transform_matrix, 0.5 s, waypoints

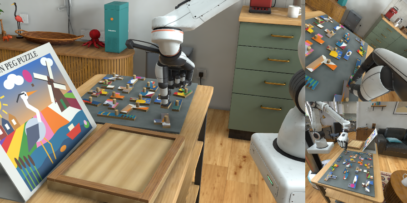R 449 -211 840, 1 -3 -100, -31 -95 2, 0, tips 21 52 176, 23 81 178, 9 63 96, -14 58 85, -31 57 77. Base. Camera 555 983 1301, -5 -93 -37, -100 4 3
matrix: 0.950 -0.312 0.013 0.449 -0.312 -0.950 -0.025 -0.211 0.021 0.020 -1.000 0.840; gripper: 0.000; thumb: 0.021 0.052 0.176; index: 0.023 0.081 0.178; middle: 0.009 0.063 0.096; ring: -0.014 0.058 0.085; little: -0.031 0.057 0.077
base: 0.000 0.000 0.000

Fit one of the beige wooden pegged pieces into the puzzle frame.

matrix: 0.937 -0.349 0.009 0.457 -0.350 -0.937 0.002 -0.025 0.008 -0.005 -1.000 0.856; thumb: 0.022 0.056 0.175; index: 0.024 0.077 0.176; middle: 0.009 0.062 0.096; ring: -0.014 0.058 0.086; little: -0.030 0.057 0.077
